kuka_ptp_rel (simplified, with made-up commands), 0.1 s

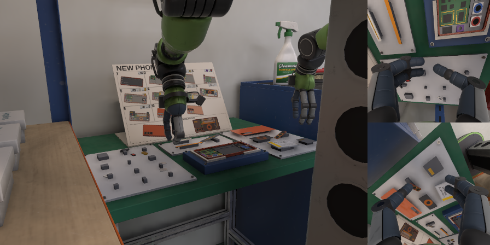R joints 13 -32 109 -17 -40 -153, 298 -292 87, 0 0 -100, -87 50 0, 65, tips 0 -42 146, 12 40 147, -12 40 147. L joints -17 -5 85 3 -112 5, 356 133 52, 12 -2 -99, -97 21 -13, 15, tips 0 17 129, 12 -16 131, -12 -16 130. Torso joints 824. Base. Camera -282 428 271, 87 -44 -23, -46 -89 -2

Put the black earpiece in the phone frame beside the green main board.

R: GRIP(65.3)
L: PTP_REL {A1 2.24, A2 0.91, A3 -1.34, A4 3.78, A5 0.34, A6 5.67}
L: GRIP(14.7)
